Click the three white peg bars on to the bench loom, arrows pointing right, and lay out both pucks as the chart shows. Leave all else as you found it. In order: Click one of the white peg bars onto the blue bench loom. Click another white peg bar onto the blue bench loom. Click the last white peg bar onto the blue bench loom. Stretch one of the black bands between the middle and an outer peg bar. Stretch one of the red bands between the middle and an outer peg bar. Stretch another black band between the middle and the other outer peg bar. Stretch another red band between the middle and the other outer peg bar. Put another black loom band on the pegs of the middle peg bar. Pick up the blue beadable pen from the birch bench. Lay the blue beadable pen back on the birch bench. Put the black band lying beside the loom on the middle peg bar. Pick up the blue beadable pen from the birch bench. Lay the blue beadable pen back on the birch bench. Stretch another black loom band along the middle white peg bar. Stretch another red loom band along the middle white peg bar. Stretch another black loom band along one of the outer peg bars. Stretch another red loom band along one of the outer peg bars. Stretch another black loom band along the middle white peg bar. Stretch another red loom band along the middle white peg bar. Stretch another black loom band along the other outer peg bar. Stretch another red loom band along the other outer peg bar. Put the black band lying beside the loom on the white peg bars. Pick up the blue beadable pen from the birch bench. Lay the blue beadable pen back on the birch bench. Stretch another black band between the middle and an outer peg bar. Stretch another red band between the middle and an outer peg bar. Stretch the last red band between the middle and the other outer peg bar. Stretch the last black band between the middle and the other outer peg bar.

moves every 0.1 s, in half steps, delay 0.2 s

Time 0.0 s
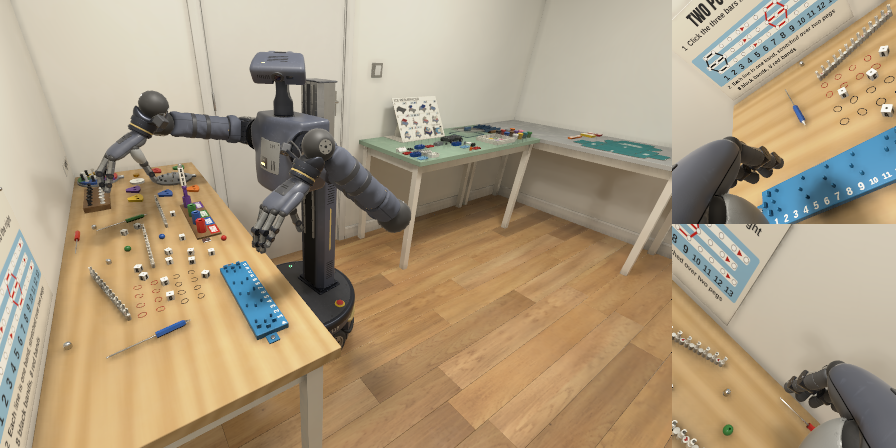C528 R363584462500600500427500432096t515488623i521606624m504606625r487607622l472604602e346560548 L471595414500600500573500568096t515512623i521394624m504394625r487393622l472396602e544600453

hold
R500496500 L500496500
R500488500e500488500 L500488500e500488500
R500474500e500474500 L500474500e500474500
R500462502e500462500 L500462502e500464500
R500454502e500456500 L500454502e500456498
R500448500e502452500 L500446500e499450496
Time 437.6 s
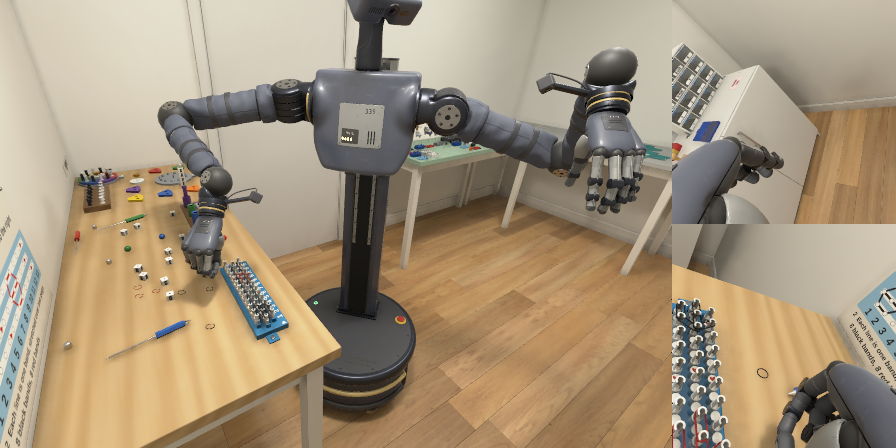C528 R432620407500600493491493401000t517542607i520553608m507544568r490541561l479540555e387547495 L614553387500600500525500597096t515512623i521394624m504394625r487393622l472396602e653558459

R472548527t500493500i499507500m499500505r500499505l500499504
R477536520m499500505l500499503
R486520513i499503501l500500502
R495504505t500499500m500500501
R501494504
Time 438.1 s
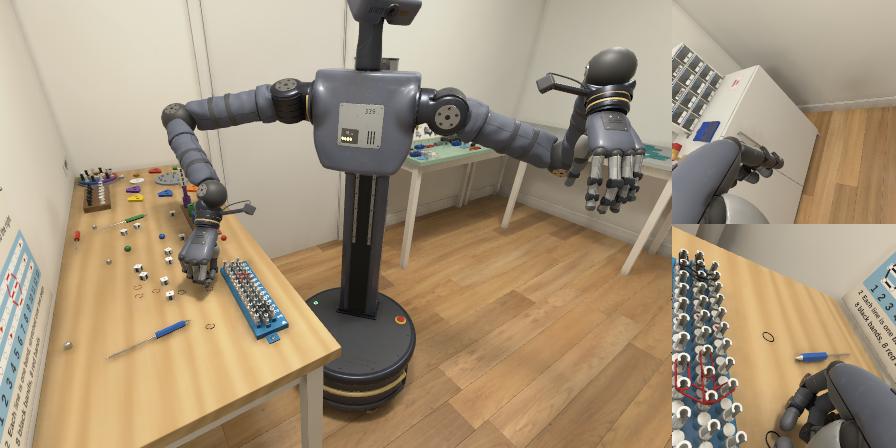C528 R426631413500600493491493401001t517535606i519559608m506544574r491540566l478539559e387548501 L613553387500600500525500597096t515512623i521394624m504394625r487393622l472396602e653558459

R501490504t500501500
R500492502
hold
hold
hold
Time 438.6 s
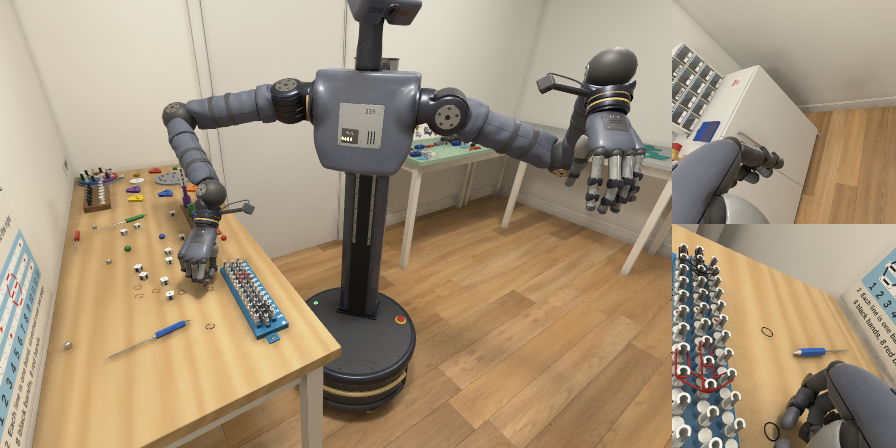C528 R426629414500600493491493401001t517535606i518559609m506544574r490540566l478539559e387548501 L614553387500600500525500597096t515512623i521394624m504394625r487393622l472396602e653558459

R500506502
R502510502
R502516502500500502500
R502518500
R500516500
R500514500
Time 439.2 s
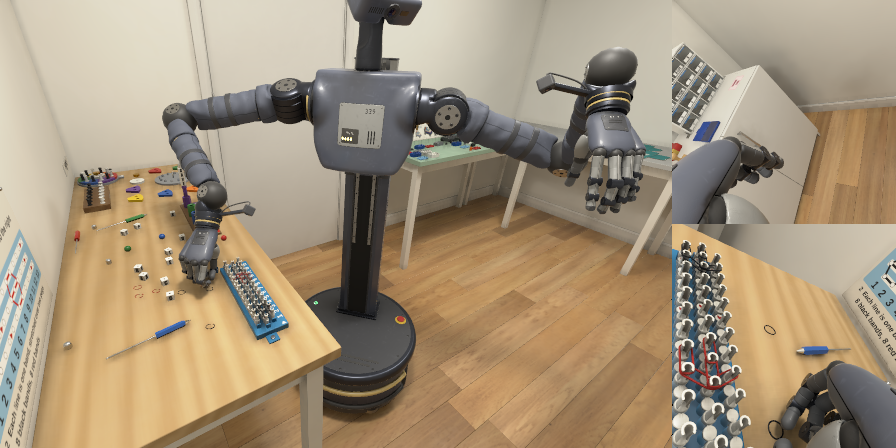C528 R426632414499600493491493401001t517536606i518559609m506544574r490540566l478539559e387549500 L614553387500600500525500597096t515512623i521394624m504394625r487393622l472396602e653558459

R500510502
R500506502
Rt500499500i500500499
R500504500t500501499i500498498m500500498r500501499l501500499
Rm500500497r500500497l501500497
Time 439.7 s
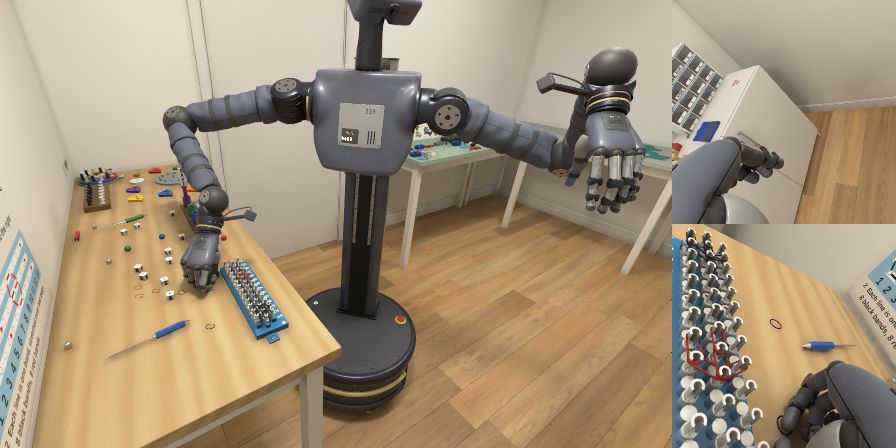C528 R426634414499600493491493401001t517536606i519559608m506544574r490540566l478539559e387550500 L614553387500600500525500597096t515512623i521394624m504394625r487393622l472396602e653558459

Ri500497499m500500497
Rt500501500m500500497r500500497l500500497
Rt500502500i500498500m500500497r500500497l500500498
Rt501501500m500500497l500500498
Rt501502500i500498500m500500497r499501498l500501498
Rm500500497r499501498
Rm500500497l500501498
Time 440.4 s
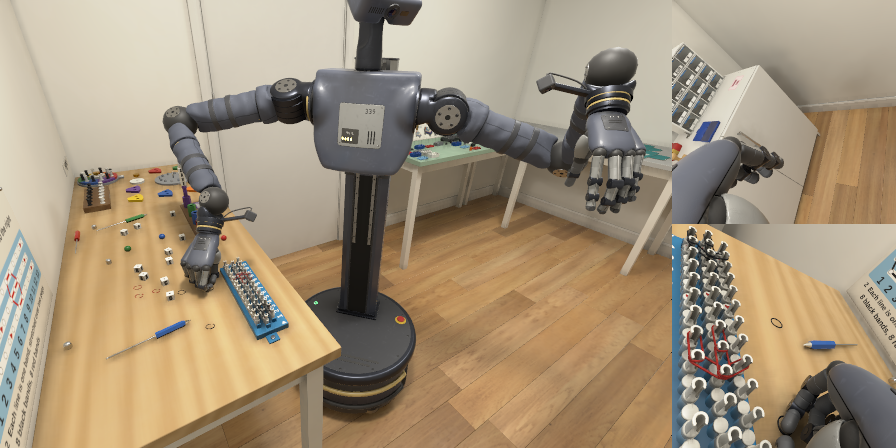C528 R426635414499600493491493401000t518538604i519555606m506544568r491540561l479539555e387550500 L614553387500600500525500597096t515512623i521394624m504394625r487393622l472396602e653558459

Rt500502500i500499500m500501498r500501498
Ri500499500l500501499
Ri500498500r500501499
Rt500501500r500501499
hold
Rt500501500
Rt500500501i500499500m500500502r500500502l501499501
Rt500498501i500503501r500500504l500500503
Rt499496501i499504501m500500505r500497505l500499504
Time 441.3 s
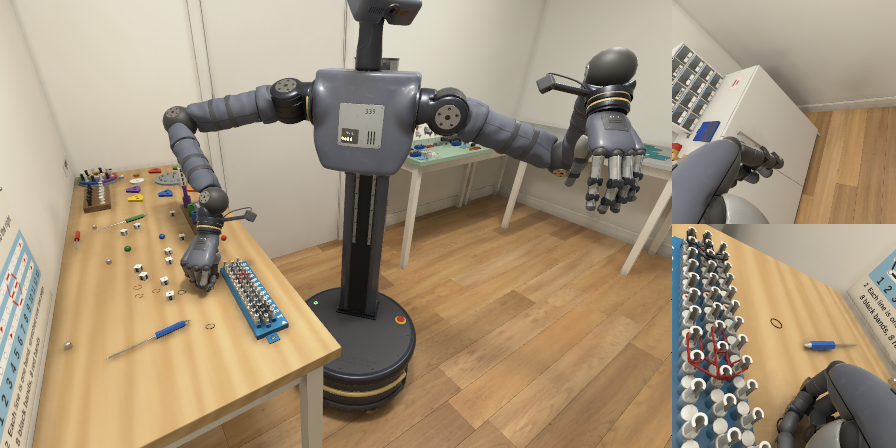C528 R426635414499600493491493401000t518540605i519553606m506545565r490542558l478541552e387550500 L614553387500600500525500597096t515512623i521394624m504394625r487393622l472396602e653558459

R498500500i499504501m500499504r500498506
Rt500496502i499504502m500500503
Rt500497502m500500502l500500502
Rt500497502m500500502r500501501
Rm500500502
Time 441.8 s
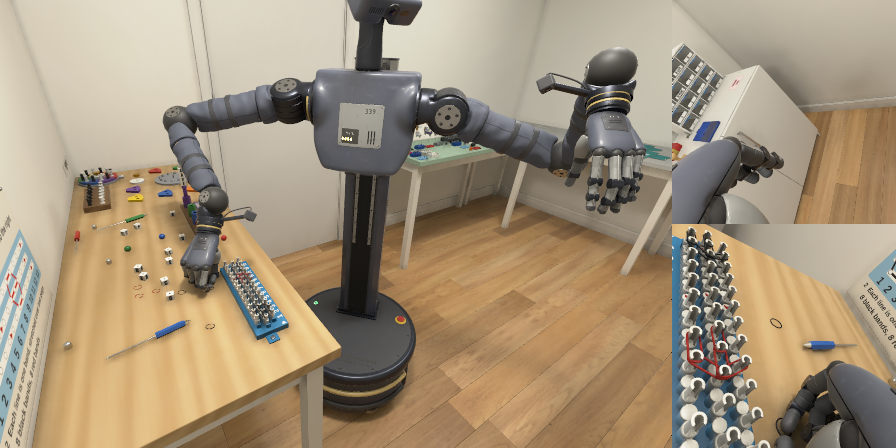C528 R426634414499600493491493401000t518537606i518558608m506544570r490540565l478540557e387550500 L614553387500600500525500597096t515512623i521394624m504394625r487393622l472396602e653558459

Rm500500502
Rt500503501i500496500m500500503l501499502
Rt500504500i501495500
Ri501495500l501499501
Rt500503500i501496500
Rt500503500i500497500
Rt500503500i500495499
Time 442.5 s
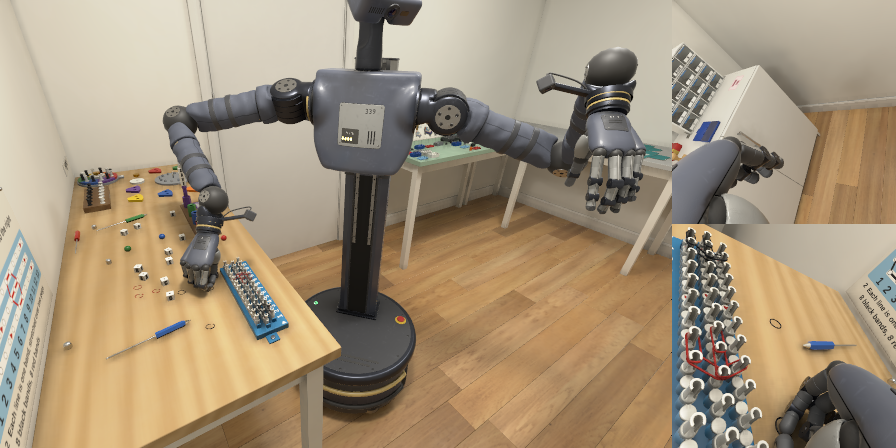C528 R426634414499600493491493401000t517540606i519553608m506544574r490541566l479539560e387550500 L614553387500600500525500597096t515512623i521394624m504394625r487393622l472396602e653558459

Rt500504500
Rt500504500i501495499
R500504502t500500499i500499499
Rt501503498i501496498m500500499l500500499
Rt501504497i501495497m500500497r500500497l500500497
hold
Rm500500497r500500497l501500497
Rm500500497r500500497l501501498
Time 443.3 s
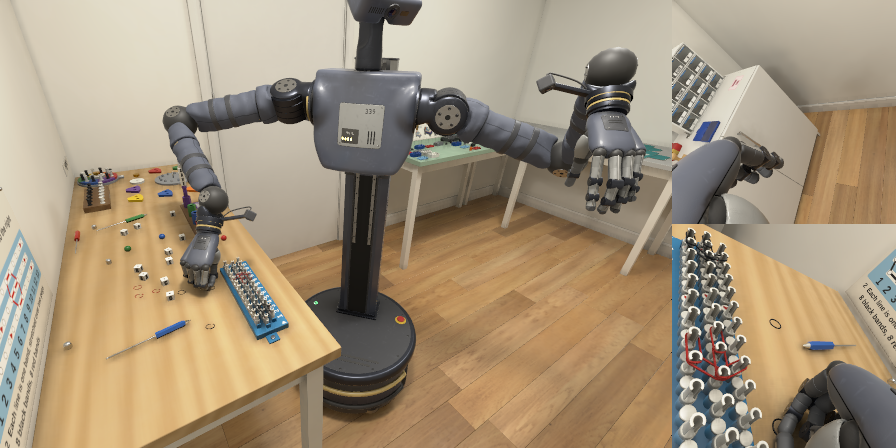C528 R426634414499600493491493401000t518541607i519551608m506544572r490541564l479539558e387550500 L614553387500600500525500597096t515512623i521394624m504394625r487393622l472396602e653558459

Rm500500497l501501498
Rm500500497r500500497l500500498
R500500500m500500497l500500498
R500496500m500500497r500501498l500501498
R502486500t500504498l500501499
